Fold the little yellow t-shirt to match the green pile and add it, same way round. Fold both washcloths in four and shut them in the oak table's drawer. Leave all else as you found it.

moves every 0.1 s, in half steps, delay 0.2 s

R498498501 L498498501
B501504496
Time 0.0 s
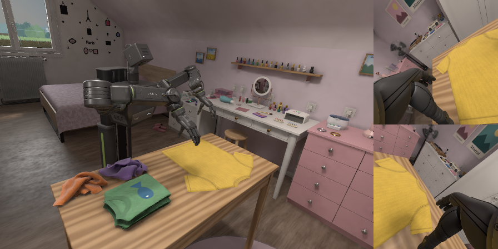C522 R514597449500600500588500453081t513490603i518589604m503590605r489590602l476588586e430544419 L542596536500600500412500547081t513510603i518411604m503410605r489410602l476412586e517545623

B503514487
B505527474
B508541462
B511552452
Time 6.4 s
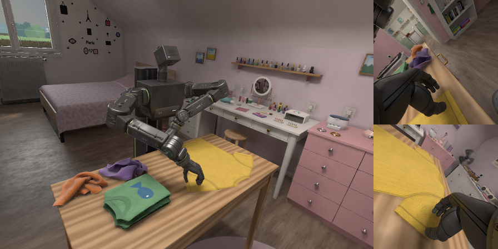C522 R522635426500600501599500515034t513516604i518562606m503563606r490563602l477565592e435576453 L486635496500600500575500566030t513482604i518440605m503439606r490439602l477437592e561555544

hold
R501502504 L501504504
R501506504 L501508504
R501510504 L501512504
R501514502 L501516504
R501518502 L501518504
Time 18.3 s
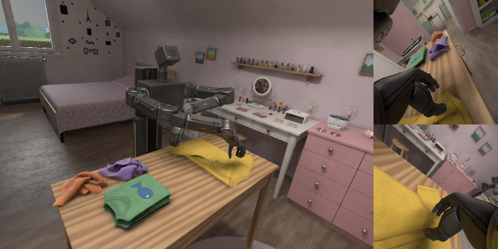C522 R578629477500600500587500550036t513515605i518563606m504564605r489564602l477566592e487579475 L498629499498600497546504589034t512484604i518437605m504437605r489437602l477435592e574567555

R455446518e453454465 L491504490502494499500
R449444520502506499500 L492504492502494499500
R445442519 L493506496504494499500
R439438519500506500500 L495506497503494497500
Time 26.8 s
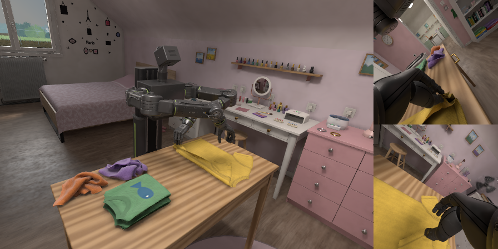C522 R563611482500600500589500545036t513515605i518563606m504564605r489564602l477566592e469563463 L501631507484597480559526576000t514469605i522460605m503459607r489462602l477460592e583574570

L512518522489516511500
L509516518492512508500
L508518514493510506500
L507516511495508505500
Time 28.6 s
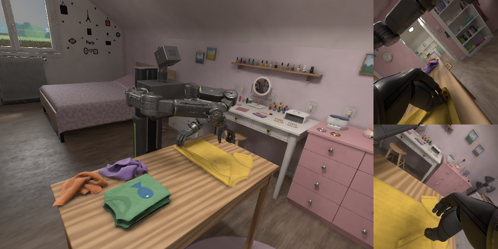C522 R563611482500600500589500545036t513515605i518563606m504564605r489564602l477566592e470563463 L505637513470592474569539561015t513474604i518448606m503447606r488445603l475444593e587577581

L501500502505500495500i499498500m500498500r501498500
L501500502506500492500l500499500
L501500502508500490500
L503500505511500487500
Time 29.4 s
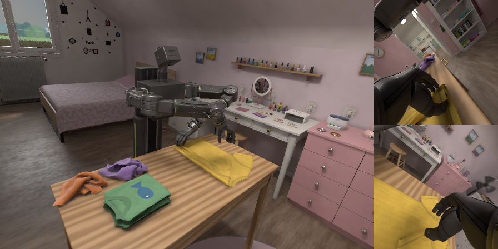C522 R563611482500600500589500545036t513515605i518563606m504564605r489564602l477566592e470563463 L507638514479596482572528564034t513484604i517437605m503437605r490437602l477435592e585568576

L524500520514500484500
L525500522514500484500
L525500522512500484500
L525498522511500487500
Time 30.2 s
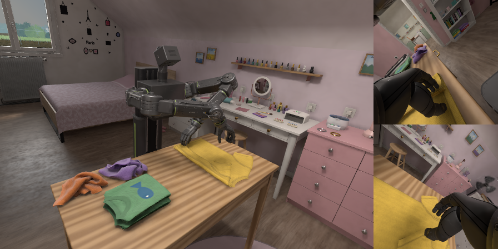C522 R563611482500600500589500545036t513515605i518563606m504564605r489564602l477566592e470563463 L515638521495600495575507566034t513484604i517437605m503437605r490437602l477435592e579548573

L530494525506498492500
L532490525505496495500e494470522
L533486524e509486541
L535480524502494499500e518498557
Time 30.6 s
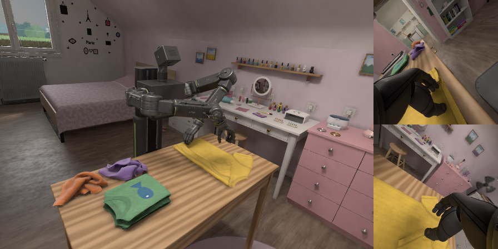C522 R563611482500600500589500545036t513515605i518563606m504564605r489564602l477566592e470563463 L520637525499600499575501567034t513484604i517437605m503437605r490437602l477435592e576540574

L537476523500494500500e521504569
L535468524500494500500e526514582
L535464524500496500500e532530595
L535456524500496500500e533544607
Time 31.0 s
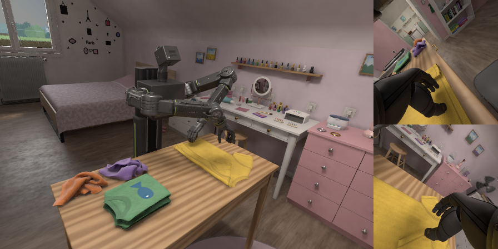C522 R563611482500600500589500545036t513515605i518563606m504564605r489564602l477566592e470563463 L526634528500600500572500569034t513484604i517437605m503437605r490437602l477435592e578539582

L540454524500496500500e530554610
L542448524500494500500e520556606
L541450522502494499500e516552597
L529462517
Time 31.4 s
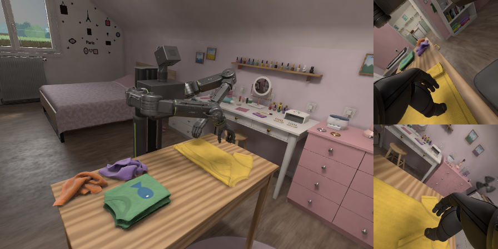C522 R563611482500600500589500545036t513515605i518563606m504564605r489564602l477566592e470563463 L533628531500600499571500571034t513484604i517437605m503437605r490437602l477435592e583544598

hold
L505490503
hold
hold
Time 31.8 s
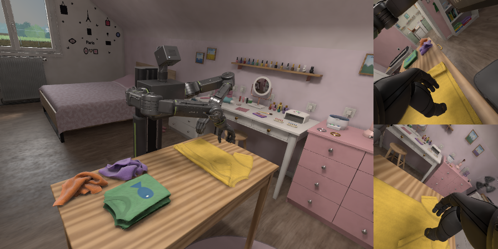C522 R563611482500600500589500545036t513515605i518563606m504564605r489564602l477566592e470563463 L537622534500600500569500572034t513484604i517437605m503437605r490437602l477435592e585550611

hold
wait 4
R491498505t500501500i500499500m500499500r500499500l500499500 L511494501500498500500e504516514
R482498511 L526490503500496500500e506534529
R474498517500498500500 L545486506500494500500e504542545
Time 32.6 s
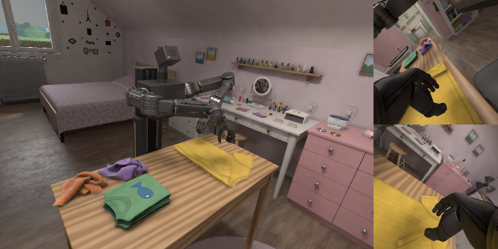C522 R563611482500600500589500545036t513515605i518563606m504564605r489564602l477566592e470563463 L538622534500600500569500572034t513484604i517437605m503437605r490437602l477435592e585551611

R469498523500496500500 L554484508500494500500e502546547
R468498527500496500500 L564482506500492500500e500542548
R465498530500496500500 L569480504500490500500e498540540
R464500537500496500500 L575482501500490500500
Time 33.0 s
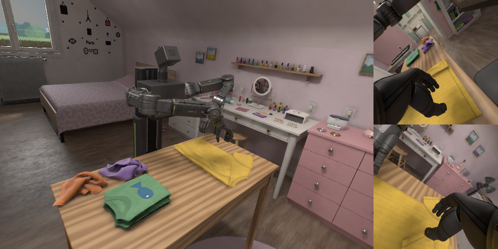C522 R561611484500600500589500545034t513516605i518562606m504563605r489563602l477565592e467562462 L543620534500600500567500574034t513484604i517437605m503437605r490437602l477435592e585556617

R461498541500494500500 L578482498499488498500
R461498546500494500500 L578484491499488498500
R460498550500494500500 L579486487499488498500
R458500553500494500500 L579490479500488500500
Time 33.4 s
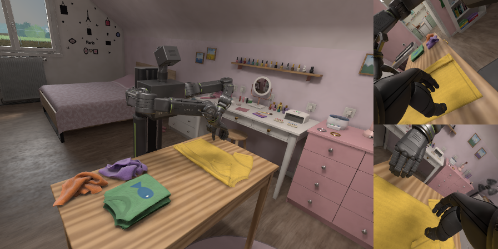C522 R555611489500600500588500547034t513516605i518562606m504563605r489563602l477565592e463561461 L555617534499600500563500578034t513484604i517437605m503437605r490437602l477435592e585561623

R459502557500494500500 L579494470500486500500
R459504565500492500500e492484500 L580498460499484498500
R462508573501490502500e501484504 L578502452499482498500
R464516582501488502500e510484508 L579506446499482498500
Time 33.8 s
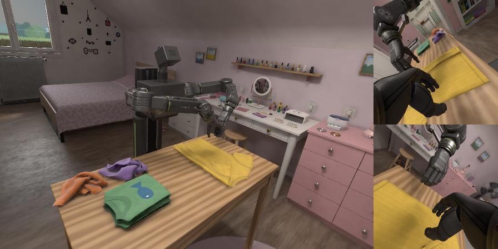C522 R549611497500600500586500550034t513516605i518562606m504563605r489563602l477565592e460559460 L568616531499600500558500582034t513484604i517437605m503437605r490437602l477435592e585562622

R466522588502488501500 L577510440499482498500
R469528593502490499500 L575514434499480498500e511494433
R472532597502490499500 L573518433499480498500e509494427
R477536593500490500500 L567520434499480498500
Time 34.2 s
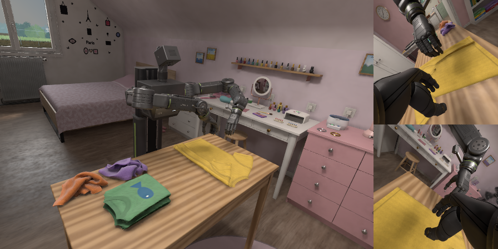C522 R544613509500600500584500555034t513516605i518562606m504563605r489563602l477565592e461556461 L581617523499600500550500587034t513484604i517437605m503437605r490437602l477435592e587562615

R480538588500488500500 L562520438499482498500
R486538580500490500500 L555522444499484498500
R488538572500490500500 L546524448499486498500
R492536562502492499500 L539528454499488498500
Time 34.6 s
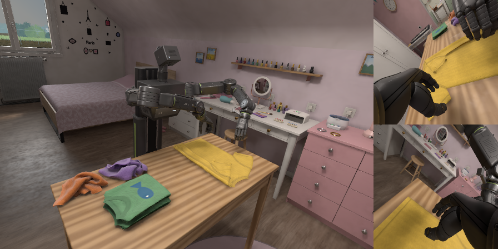C522 R541618524500600500580500559034t513516605i518562606m504563605r489563602l477565592e467555464 L592620513499600500540500591034t513484604i517437605m503437605r490437602l477435592e588561604

R492536556502494499500 L535532460499490498500
R495538549502494499500e536516519 L529534463499492498500
R495538543e534516520 L526538466499492498500
R498538538500496500500e531522516 L523538471499492498500
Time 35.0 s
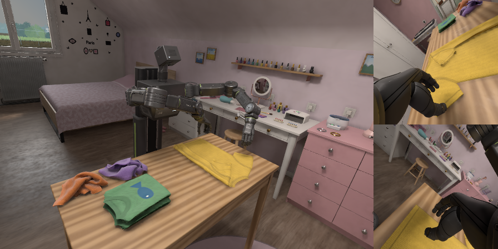C522 R540624534500600500577500563034t513516605i518562606m504563605r489563602l477565592e474557467 L599624505499600501534500594034t513484604i517437605m503437605r490437602l477435592e588564595

R499534534500496500500e529526515 L518538474
R501532527e524524512 L513534480499496498500
R500528523499496498500 L510530483499496498500
R500520515 L505520488
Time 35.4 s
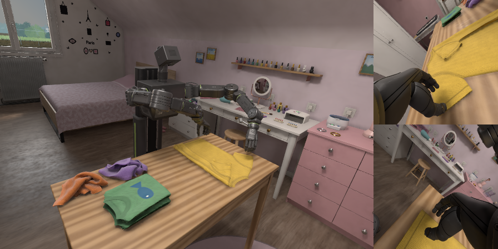C522 R540631541500600500576500565034t513516605i518562606m504563605r489563602l477565592e480560470 L604630500500600500530500595034t513484604i517437605m503437605r490437602l477435592e588568589

R498510509
hold
hold
hold
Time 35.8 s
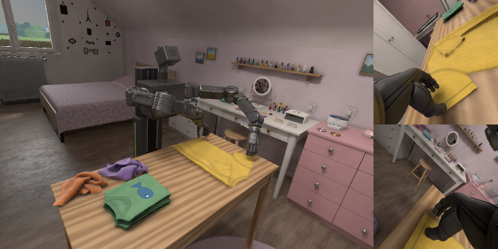C522 R540634544500600500575500566034t513516605i518562606m504563605r489563602l477565592e482563472 L605635498500600500529500596034t513484604i517437605m503437605r490437602l477435592e588571586

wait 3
R496498499
hold
hold
R498500499
hold
hold
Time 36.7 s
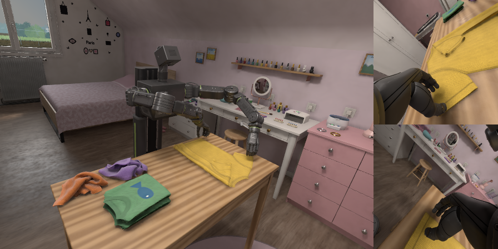C522 R540634544500600500575500566034t513516605i518562606m504563605r489563602l477565592e482563472 L605635498500600500529500596034t513484604i517437605m503437605r490437602l477435592e588571586

R498502501 L498500501
R500506500 L498504499
R500512500 L498510499
R502516499 L496514499
R501518498 L496518499
R503518497 L496520499
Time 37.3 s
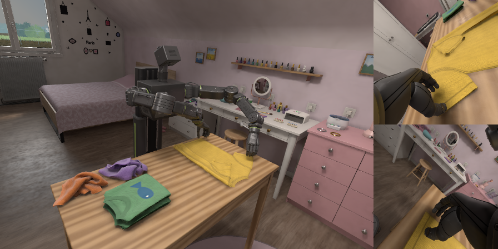C522 R540635543500600500575500566034t513516605i518562606m504563605r489563602l477565592e482564472 L606635498500600500529500596034t513484604i517437605m503437605r490437602l477435592e588571586

R502520499 L498518499
R502518499 L498518499
R502516499 L496514499
R501512498 L496512501e497504490
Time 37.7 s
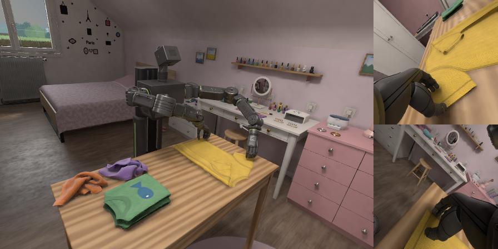C522 R541638543500600500575500566034t513516605i518562606m504563605r489563602l477565592e483566472 L605638498500600500529500596034t513484604i517437605m503437605r490437602l477435592e588573585

R499508498 L496508501
hold
hold
L498502501i501500500
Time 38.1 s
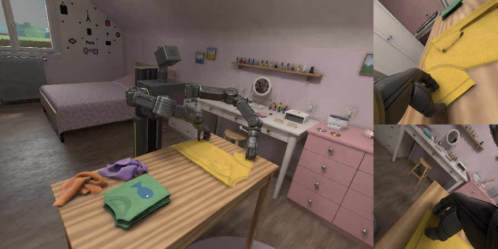C522 R542641543500600500575500566034t513516605i518562606m504563605r489563602l477565592e483568472 L605641497500600500529500596034t513484604i517437605m503437605r490437602l477435592e588573584

hold
R498502501
Rt500502500i500497500m500499500r500498500l500499500 Lt500499500i500502500m500502500r500502500l500501500
Rt500505500i500494500m500495500r500495500l500495500 L498502499t500495500i500505500m500505500r500505500l500504500
R498502499i500494500
R495502497i500494500m500495500r500495500l500495500 L497502497i500505500m500505500r500505500l500504500
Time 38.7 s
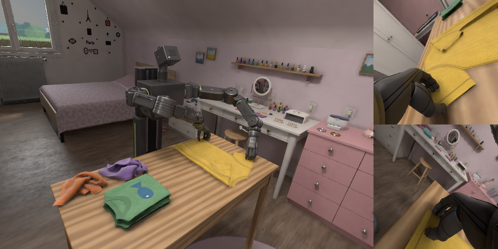C522 R542641543500600500575500566033t513516605i518561606m504562605r489562602l477564592e484568472 L605641497500600500529500596033t512484604i518438605m503438605r490438602l477436592e588573584

Rt500506500i500494500m500495500r500495500l500495500 L497502497t500496500i500506500m500505500r500505500l500505500
R495502497i500494499m500495500r500495500l500495500 L497502497m500505500r500505500l500505500
Rt500506499i500493499m500495500r500495500l500495500 L497502497t500496500i500506500m500505500r500505500l500505500
R495504497t500507499i500494499m500495500r500495500l501494500 L497502497t500496500i500506500m500505500r500505500l500506500
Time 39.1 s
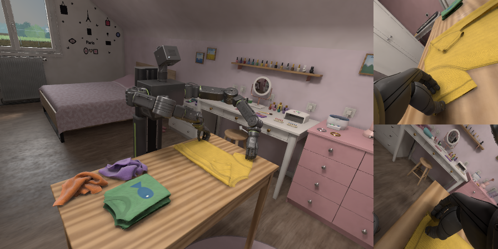C522 R541641543500600500575500566023t513519605i518554606m504556605r489556602l476558592e483568472 L605641496500600500529500596023t513479604i518443606m503444605r490444602l477441592e587574583

Ri500496500m500495500r500495500l501494500 L497502497t500496500i500506500m500505500r500505500l500506500
R495502497t500505500i500496500m500495500r500495500l500494500 L495502497t500496500i500507499m500505500r500505500l500506500
Rt500505500i500496500m500495500r500495500l500494500 L495504497t500496500i500507499m500505500r500505500l500506500
R495502497t500505500i500496500m500495500r500495500l500494500 L497502497t500495500i500507499m500505500r500505500l500506500
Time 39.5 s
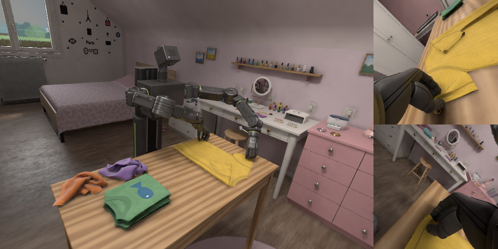C522 R541641542500600500575500566013t513523604i518547605m504550605r489550602l477551592e483568471 L605640496500600500529500596013t513475604i518449606m503449605r490450602l476448592e587574583

Rt500506500i500496500m500495500r500494500l500494500 L497502497t500495500m500505500r500505500l500506500
Rt500507500i500496500m500495500r500494500l500494500 Lt500495500i500506500m500505500r500505500l501506500
Rt500507499i500495499m500495499r500494500l500495500 L498502499t500494500m500505500r500506500l501506500
Rt500504499m500494499r500495500 Lt500493500i500506499m500506500
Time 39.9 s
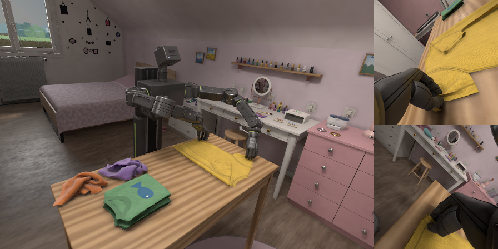C522 R541641542500600500575500566005t513526605i518543605m504545606r489544603l476544592e482568471 L605641495500600500529500596004t512472605i518455605m503455606r490456602l476455592e587574582

Rt500507498i500498499m500499499 Lt500495499
Rt501514496i499496498m500498498 Lt501489496i499506498m500503498
Rt502520494i499493497m500497498 Lt502481493i498509496m501506497
Rt502521493i499491497m500496498 Lt502476491i498511495m501506496
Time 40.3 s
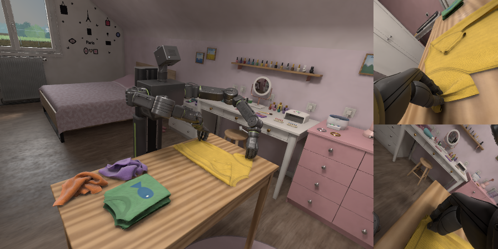C522 R541641542500600500575500566001t513527605i518541605m504541605r489538603l476540592e482567471 L604640495501600500529500596000t512471606i518458605m503459607r490461602l477460592e587574582

Lm501506497
hold
Rt502520493i498490496m500494498
hold
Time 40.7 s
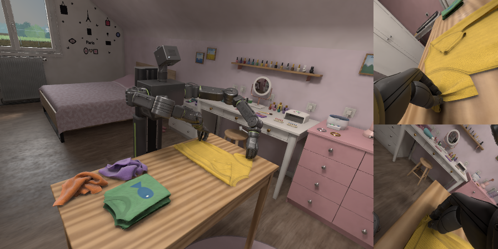C522 R541641542500600500575500566000t513530605i518541605m503541605r489538603l477540592e482568471 L604640495500600500529500596000t511470605i515457605m504459606r490461602l477460592e587574582

R496502499 L496496499
R495498497t502520492 L493488496
R495494495i499489495 L487476491
R493490496t502520492 L484468488
R490488494502500499500t502520492m502494497 L479460485500502500500
R488486495i495490496 L477456483
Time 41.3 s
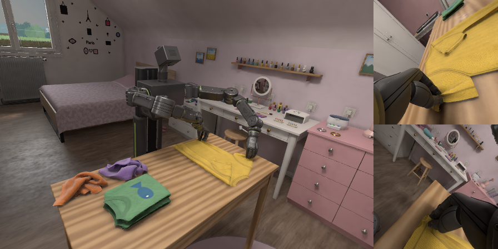C522 R540640541500600500575500566000t513531605i521542605m502541605r489538603l477540592e482567471 L604639494500600500529500596000t511469605i515457605m504459606r490461602l477460592e587573582

R490484494501500498500 L474454480
R490484494 L471454477502502499500
R488484493501500498500 L468452475502504499500e491472475
R485484492503500497500 L466452472504506499500e488470470
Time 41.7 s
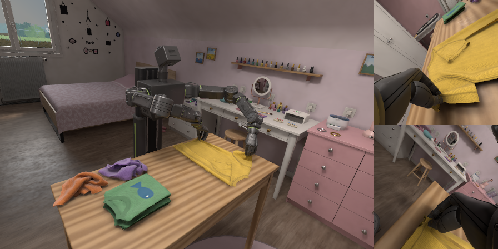C522 R539638540501600501575499566000t514532605i521541605m504541606r489538603l477540592e480566469 L601632491500600500529500596000t511469605i515457605m504459606r490461602l477460592e587570581

R483484490507500494500 L463450469504508499500e486470462
R482482488510500489500 L457450464508514498500
R480482487511500487500 L452448459510518497500
R479484485513500486500 L449448456509520495500
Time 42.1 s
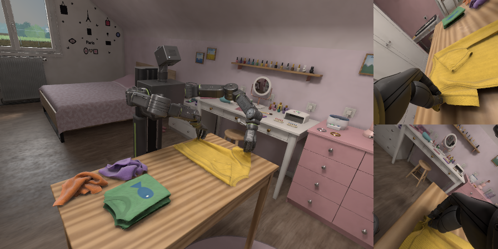C522 R538636539503600503575496566000t513532605i521541605m504541606r489538603l477540592e477565468 L596625487501600502533498594000t511469605i515457605m504459606r490461602l477460592e585565577

R479486485513500486500 L446456454511520495500
R479490483513500486500 L444466453511522495500
R479494485513500486500 L444480453511522495500
R479498483514500484500 L444494453511522493500
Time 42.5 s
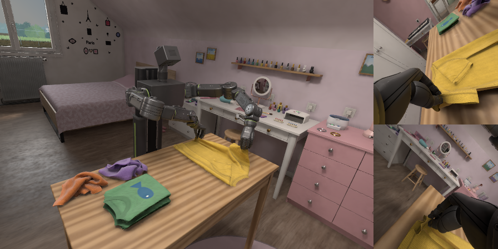C522 R535633537510599509574486566000t513532605i521541605m504541606r489538603l477540592e470568463 L588618480503600508542492590000t511469605i515457605m504459606r490461602l477460592e581561569

R479502485514500484500 L444510453511522493500e453508426
R479504485514500484500 L444520453509522494500
R480506487513500486500 L446528454509520494500
R480506487513500486500 L449532458509520494500
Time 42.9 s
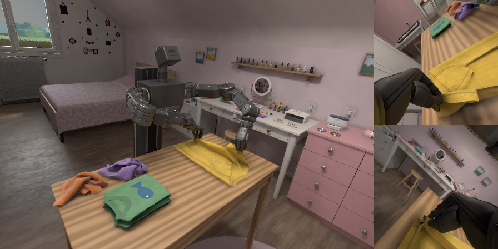C522 R532633534519597517572475564000t513532605i521541605m504541606r489538603l477540592e462573459 L580617473508599513553485584000t511469605i515457605m504459606r490461602l477460592e575561558

R482508488511500489500 L453534463509518494500
R483508490510500489500 L458534466507516494500
R485510492506500492500 L461534471505512495500
R487510491505500495500 L466536474503508495500
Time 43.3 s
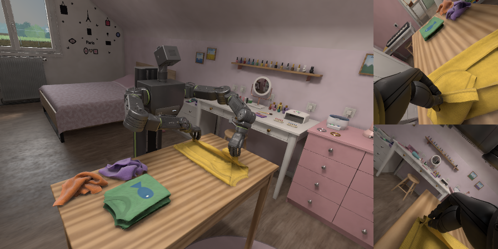C522 R530634532526594523570465562000t513532605i521541605m504541606r489538603l477540592e454579456 L572622466513598517561479577000t511469605i515457605m504459606r490461602l477460592e567565548

R488510493505500495500 L469538477501508498500
R490510494 L474538480501506498500
R491508496503500495500 L476536482501506498500
R493508496503500497500 L477534485
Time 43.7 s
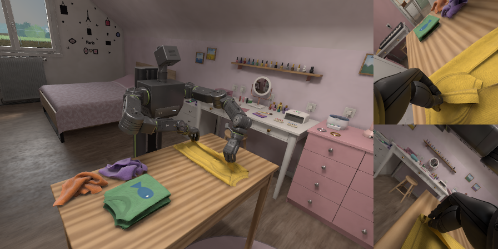C522 R528635531529592526569461561000t513532605i521541605m504541606r489538603l477540592e449582455 L567628461516597518564476573000t511469605i515457605m504459606r490461602l477460592e561570541

R493508498503500497500 L480532489501504498500
R495508497 L485528492501504498500
R496506499501500498500 L488522495
hold
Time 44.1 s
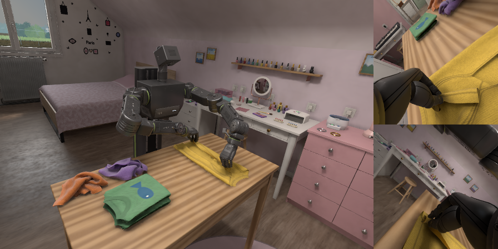C522 R527637530531591528568458560000t513532605i521541605m504541606r489538603l477540592e446584455 L564633458517597519566475571000t512469605i515457605m504459606r490461602l477460592e555575536

hold
hold
hold
hold
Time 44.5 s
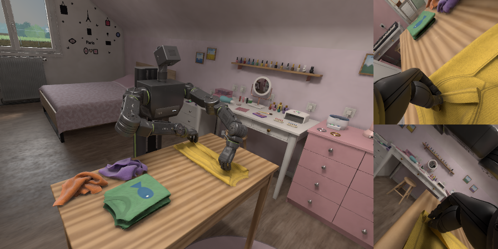C522 R526637529532591528568458560000t513532605i521541605m504541606r489538603l477540592e445585455 L563636457518597519566474570000t512469605i515457605m504459606r490461602l477460592e550578534

hold
R501500504
R502500506
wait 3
R501500504499500502500t501519493 L499500504499500502500t503479492
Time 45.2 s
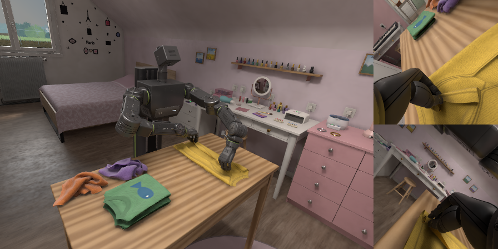C522 R527637530532591528568458560000t513532605i521541605m504541606r489538603l477540592e445585455 L563636457518597519566474570000t512469605i515457605m504459606r490461602l477460592e550578533

R501500504497500505500t500512496i497495498m499500499r500505500l499504500 Lt502487495i502507498m499499499r499494501l500497500
R501500502495500505500t500498499i498507500m499510500r499512501l498512501 L497500505497500503500t501502499i502493501m499487501r499486501l498483501
R499500502493500506500t499488500i498516501m499515500r499522501l500518500 L495500505495500503500t501513499i502482500m500483500r500477500l499479500
R498500501493500506500t500486499i498517500m500517499r500514500l500516500 L495500503495500503500t500516499i501480499m500480500r500482499l499480500e515510508
R499500502493500506500t500487500i498516499m500512500r501507499l501509499 L494500502495500503500t500514500i501483498m500488499r501489499l501491499
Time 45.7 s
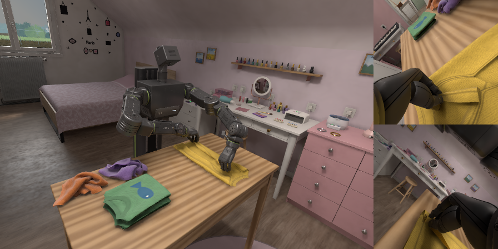C522 R527637530530592527569460561001t512532604i519544606m503545605r489545603l475546593e447584455 L563636457517597518567475570003t512469605i516455606m503453606r489453603l476452593e550579533

R498500501494500508500t500494500i499507499m500506500r501505499l501506499 L494502502495500505500t500507500i501492499r501495499l501494499
R498498501494500508500t500499500i500502499 L494502500t500502500
R498498501492500508500i500499500 L494500500495500505500i500501500
R498498501489500511500e526460503 L492498500493500506500r500499500
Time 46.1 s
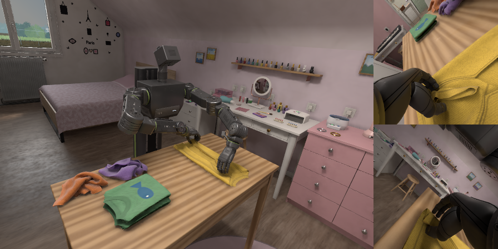C522 R526638529527593524570464562030t513518604i517561605m503560605r489558602l476560592e448582455 L562636456514598515567479571035t512484604i518437605m503438605r490438602l476437592e552579535

R495500497485500514500 L489500499491500506500
R492500494484500519500 L489500499490498509500
R487500491482500519500 L489500497488498509500
R484500488481500522500 L486500493488498509500
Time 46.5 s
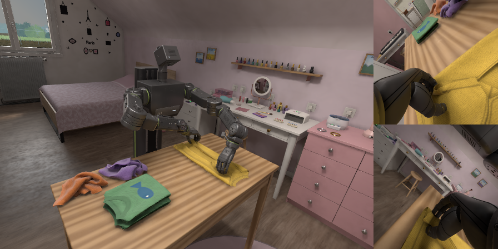C522 R526638529521596518572473564028t513519604i518560605m503560605r489560602l477561592e452577456 L561637455511599512568483572034t512484604i518437605m503437605r490437602l477436592e553580536

R482500486480500520500 L485500492488498509500
R479500485480500520500 L485500490490498509500
R479500485482500519500 L483498490490498509500
R479498485484500519500e519440518 L480498489492496508500
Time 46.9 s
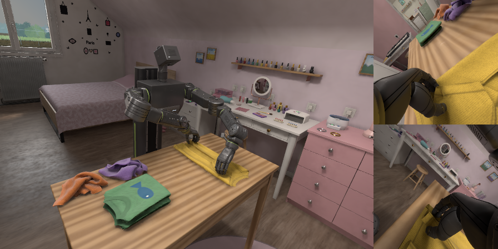C522 R523638526510599509574487566028t513519604i518560605m503560605r489560602l477561592e456567457 L559637454506600506568491573034t512484604i518438605m503437605r490437602l477436592e556581537

R479498485484500517500e517444518 L477496485493494506500
R479496483486500516500 L475496484495492505500
R476496482486500516500 L475494486495490503500
R478494481487500514500 L480492489495490503500
